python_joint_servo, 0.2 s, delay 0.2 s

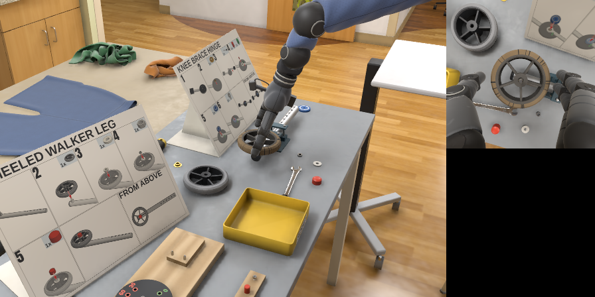R joints 116 48 -120 111 -59 2 -145, 796 -254 913, 26 15 -95, 47 -88 -1, 141, tips 0 -83 177, 15 81 178, -15 81 179. Torso joints 602. Base. Camera 116 740 1585, 55 -66 -51, -77 -64 1
arm.servo_j([2.024, 0.833, -2.103, 1.945, -1.025, 0.040, -2.539])
arm.gripper.move(0.141)
arm.move_thumb(0.000, -0.083, 0.177)
arm.move_index(0.015, 0.081, 0.178)
arm.move_middle(-0.015, 0.081, 0.179)
torso.move(0.602)
base.move(0.000, 0.000, 0.000)

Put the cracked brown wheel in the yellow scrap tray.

arm.servo_j([2.008, 0.840, -2.105, 1.955, -1.009, 0.009, -2.538])
arm.move_thumb(0.000, -0.082, 0.177)
arm.move_middle(-0.015, 0.081, 0.178)
